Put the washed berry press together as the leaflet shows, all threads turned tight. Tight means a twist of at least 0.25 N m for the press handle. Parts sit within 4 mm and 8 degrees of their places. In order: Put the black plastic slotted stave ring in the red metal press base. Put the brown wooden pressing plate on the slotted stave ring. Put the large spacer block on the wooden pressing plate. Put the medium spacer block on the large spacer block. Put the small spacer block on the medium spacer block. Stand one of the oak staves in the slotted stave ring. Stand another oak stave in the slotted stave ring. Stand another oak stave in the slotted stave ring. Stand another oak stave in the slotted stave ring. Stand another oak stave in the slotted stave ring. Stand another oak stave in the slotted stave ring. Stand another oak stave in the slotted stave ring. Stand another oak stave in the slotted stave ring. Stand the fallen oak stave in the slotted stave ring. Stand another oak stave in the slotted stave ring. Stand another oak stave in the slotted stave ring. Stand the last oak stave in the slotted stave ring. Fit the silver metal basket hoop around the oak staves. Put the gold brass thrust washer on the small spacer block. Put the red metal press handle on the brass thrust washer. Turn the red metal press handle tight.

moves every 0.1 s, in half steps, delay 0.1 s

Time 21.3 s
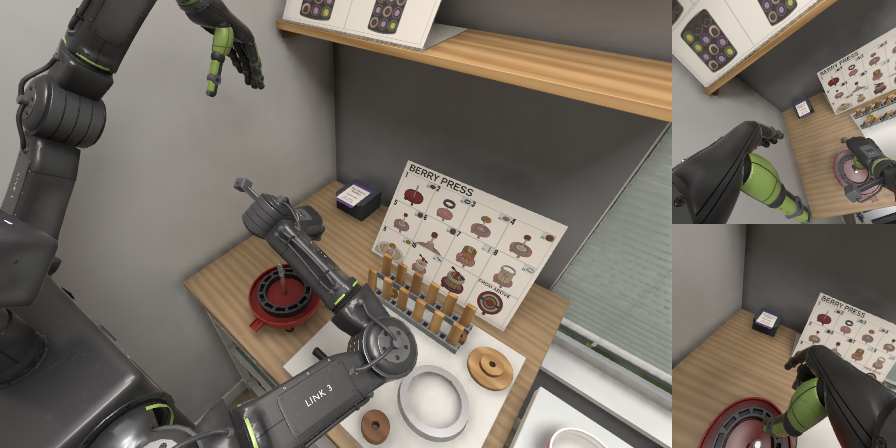C544 R479645388481596522572499569053t516501624i515594626m506544574r490540566l479539559e519629309 L457560402490597479450477416096t515512623i521394624m504394625r487393622l472396602e397558371

R533426497499508534500i500497500
R543440495498510536500t500501500
R554456491500510536500
R567468485500510536500
R581480477500510535500e526508452
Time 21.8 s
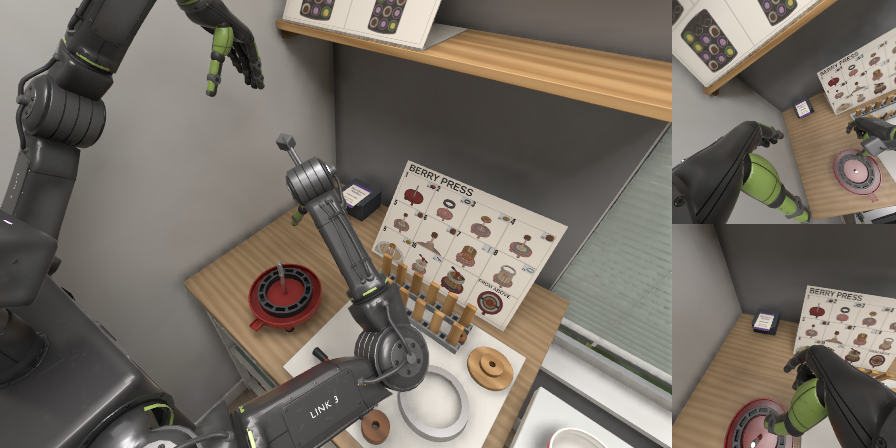C544 R490627387451584524574525563046t515505624i515588625m507544574r490540566l479539559e522625305 L457560402490597479450477416096t515512623i521394624m504394625r487393622l472396602e397558371

R592492468499510530500
R599506461500510524500
R600514459501506518500
R594522457502502512500
R591528454501500508500
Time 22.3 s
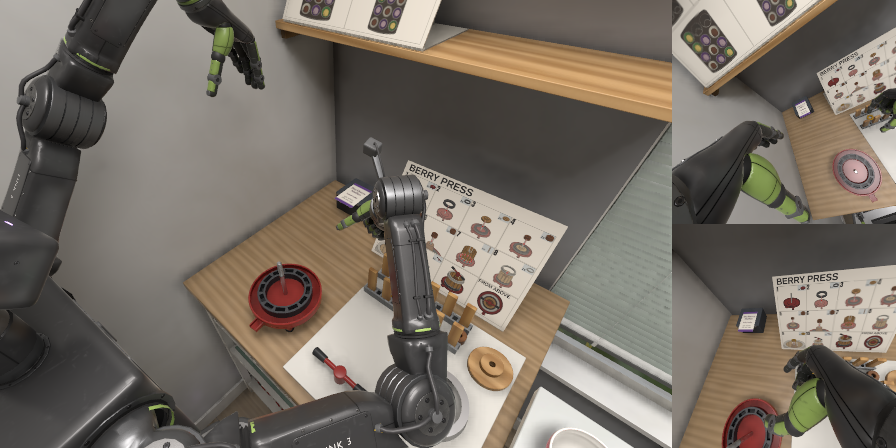C544 R515627378435570528570542557046t515506624i515588625m507544574r490540566l479539559e529629290 L457560402490597479450477416096t515512623i521394624m504394625r487393622l472396602e397558371

R589532454
R587532453502498500500
R585536451503496496500
R583538449501494494500
R581540448501492492500
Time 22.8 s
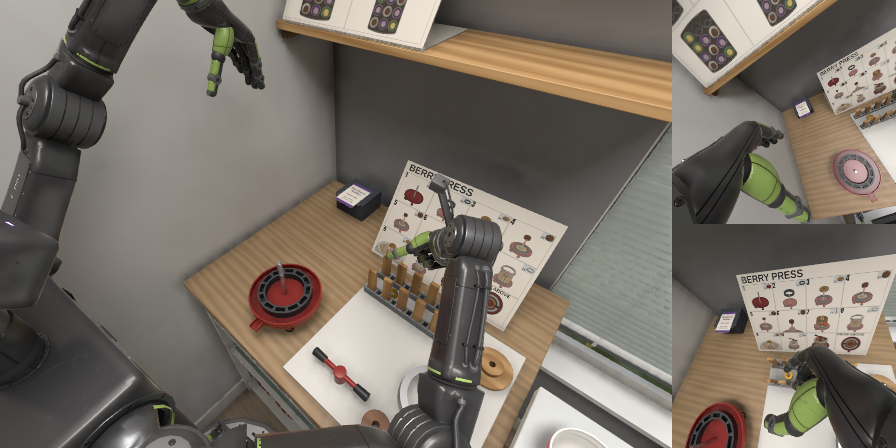C544 R540637365433569528568543560046t515506624i515588625m507544574r490540566l479539559e532633277 L457560402490597479450477416096t515512623i521394624m504394625r487393622l472396602e397558371

R581540448504492490500
R579542448504490487500
R575542447503490484500
R573544447503490482500
R574546445505488479500
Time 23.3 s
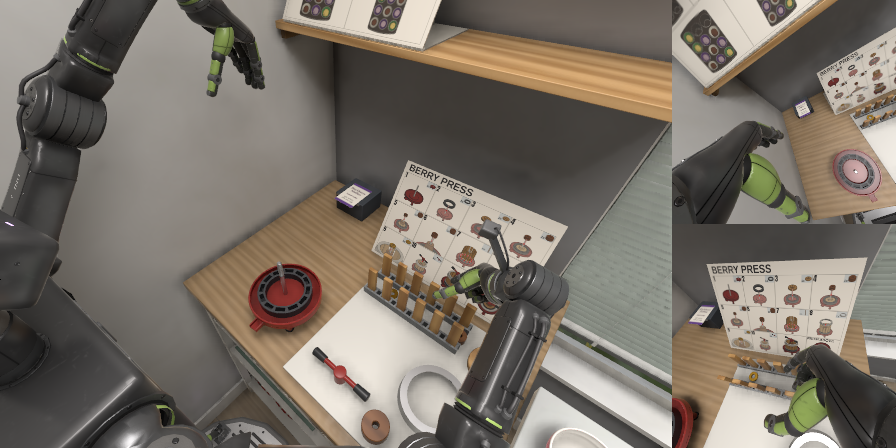C544 R562649351438575524566534567046t515506624i515588625m507544574r490540566l479539559e532635268 L457560402490597479450477416096t515512623i521394624m504394625r487393622l472396602e397558371

R569548446506486477500
R568552446506486475500e499502480
R561550449506486473500
R554550452506488473500
R545548461508488473500
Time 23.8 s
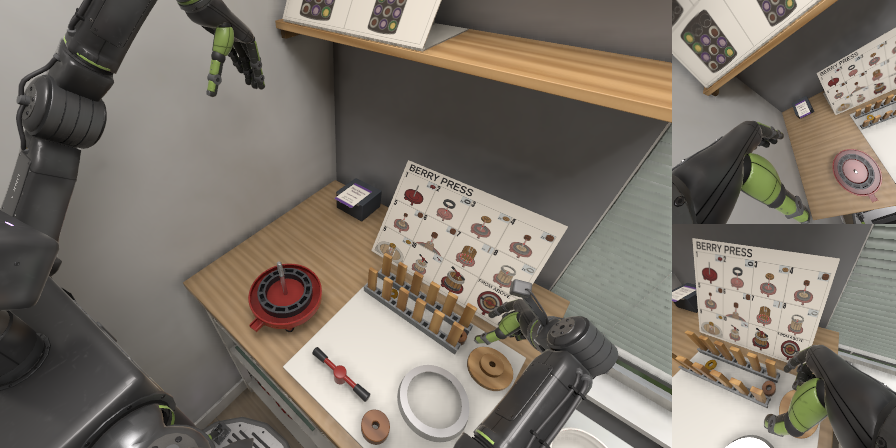C544 R582663336453586522562515577046t515506624i515588625m507544574r490540566l479539559e532636262 L457560402490597479450477416096t515512623i521394624m504394625r487393622l472396602e397558371

R534550467508488473500
R520548479507492479500
R506544489504496488500
R499532496
R496514499500500498500
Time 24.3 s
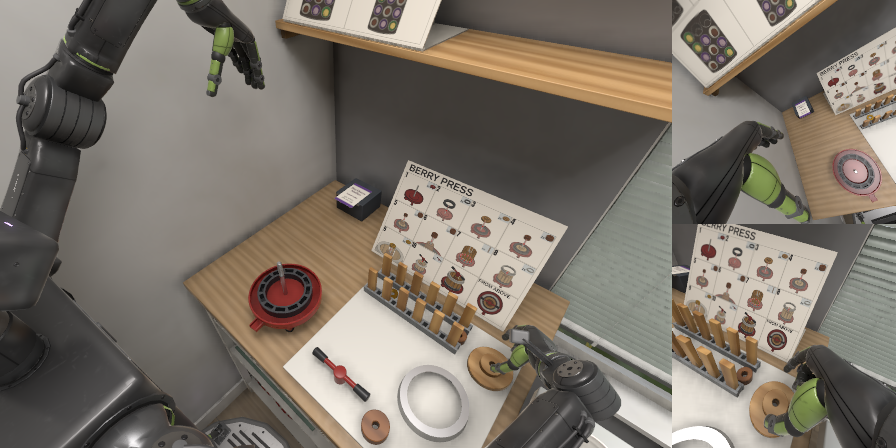C544 R589677330466591523558500582046t515506624i515588625m507544574r490540566l479539559e530641258 L457560402490597479450477416096t515512623i521394624m504394625r487393622l472396602e397558371

hold
hold
hold
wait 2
R496494501
hold
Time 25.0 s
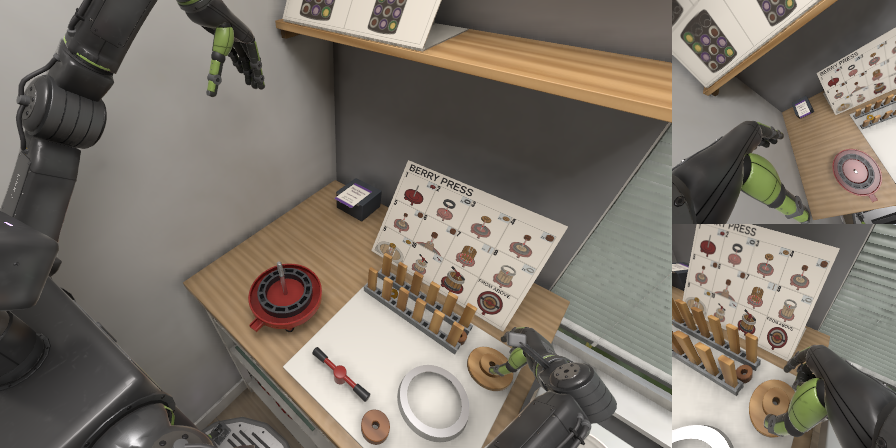C544 R589678330467591524558500582046t515506624i515588625m507544574r490540566l479539559e530642258 L457560402489597479450477416096t515512623i521394624m504394625r487393622l472396602e397558371

hold
hold
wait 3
R494518499
R492538499
R494546499
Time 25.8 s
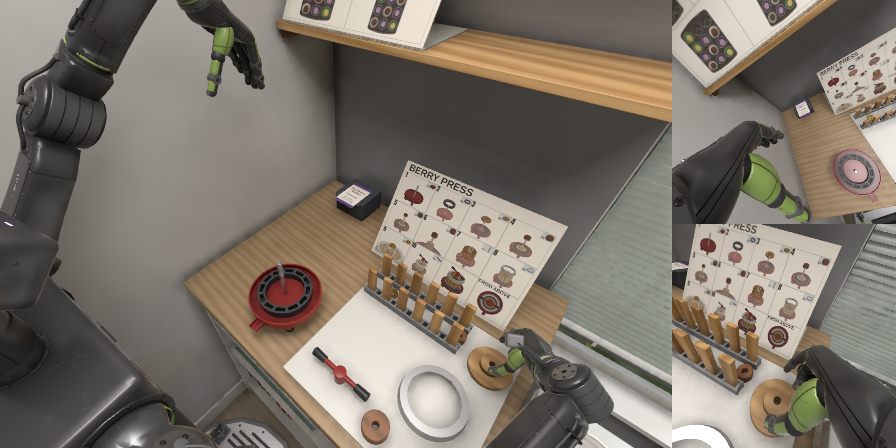C544 R589681330467591523558500582046t515506624i515588625m507544574r490540566l479539559e530642258 L457560402490597479450477416096t515512623i521394624m504394625r487393622l472396602e397558371

R496542499
R496536499500500500500
R496526497
R496512497
R496502499
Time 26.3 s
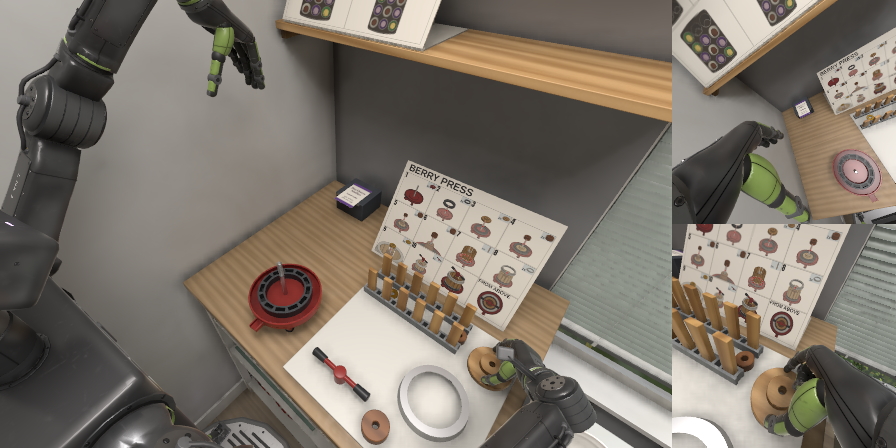C544 R589691330466591523558500582046t515506624i515588625m507544574r490540566l479539559e528647259 L457560402489597479450477416096t515512623i521394624m504394625r487393622l472396602e397558371

hold
Rt500505500i500495500
R498496500
Rt500505500i500495500
Rt500504500i500495500
Rt500504500i500495500
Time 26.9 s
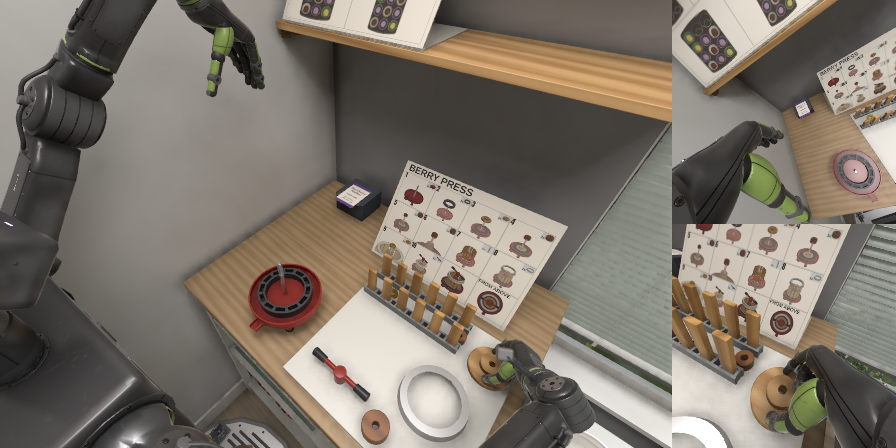C544 R589691330467591523558500582039t515510624i515583625m507544574r490540566l479539559e528647259 L457560402490597479450477416096t515512623i521394624m504394625r487393622l472396602e397558371

Rt500504500i500495500
Rt500504500i500495500
Rt500504500i499500500
Rt500504500i500501500
Rt500502500i500496500
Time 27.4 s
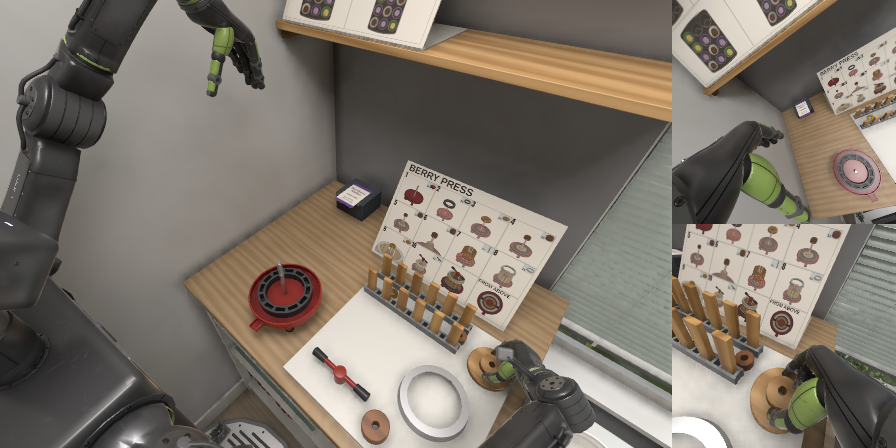C544 R589691330467591523558500582031t515515624i515577625m507544574r490540566l479539559e528647259 L457560402489597479450477416096t515512623i521394624m504394625r487393622l472396602e397558371

Rt500509499i501488499m500500498r500500498l500501499
Rt501515498i502482497m500500497r500500497l500500497
Rt501518497i502482496m500500497l501500497
Rt501520496i502481496m500500497r500500497l501501497
Rt501521496m500500497r500500497l501501498
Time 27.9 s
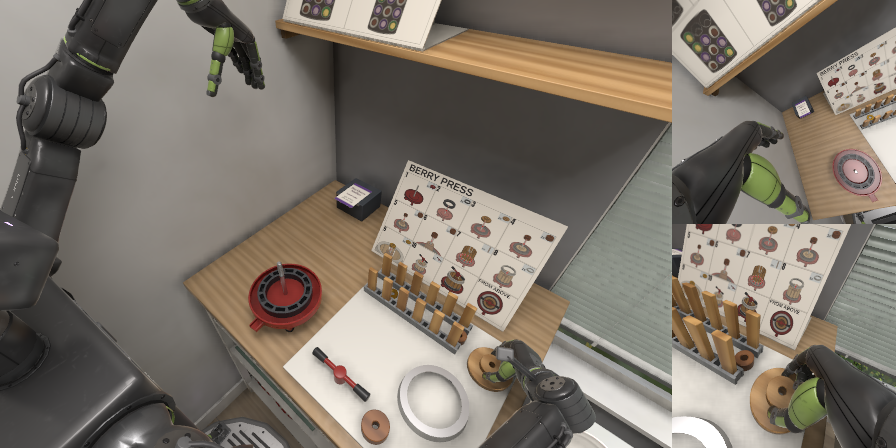C544 R589691330467591523558500582028t515516624i515575625m507544571r490540563l479539557e528647259 L457560402489597479450477416096t515512623i521394624m504394625r487393622l472396602e397558371

Rm500500497l500500498
Rt501519496m500500497r500500497l500500498
R496490499
R496462499m500500497r499501497l500501498
R496428499500498500500
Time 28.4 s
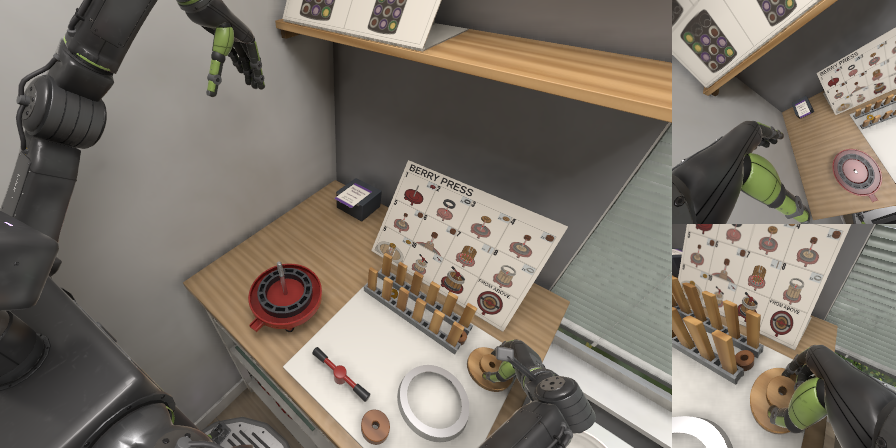C544 R589691330467591523558500582028t515517624i515575625m507544567r491540559l479540553e528647259 L457560402489597479450477416096t515512623i521394624m504394625r487393622l472396602e397558371

R493404505494494501500t502520496m500500497
R486396514488490502500m500501498r500501499l500501499
R473396526484486501500
R460402536479482503500
R448410544477480502500r500501499e512442563
